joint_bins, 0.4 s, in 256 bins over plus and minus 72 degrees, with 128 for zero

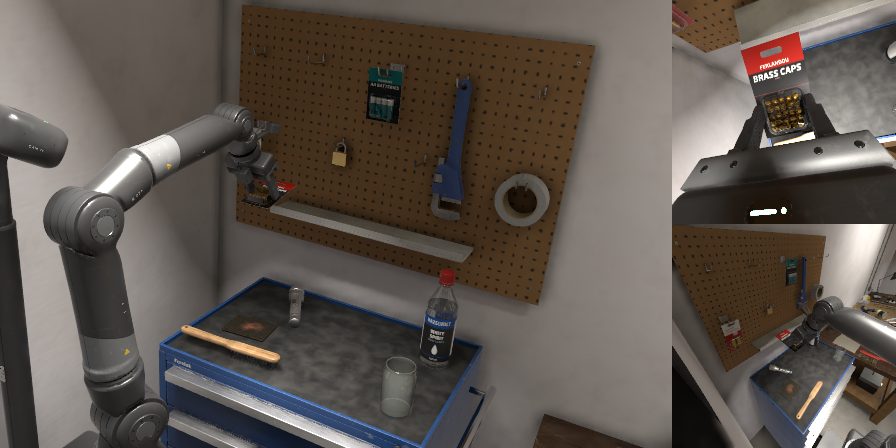R joints 19 -14 15 93 5 66 -3, 507 7 383, 56 -1 -83, -1 -100 1, 56. Camera -724 -776 871, 84 40 -36, 46 -89 8

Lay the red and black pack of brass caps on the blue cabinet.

130 130 120 143 129 128 117 123
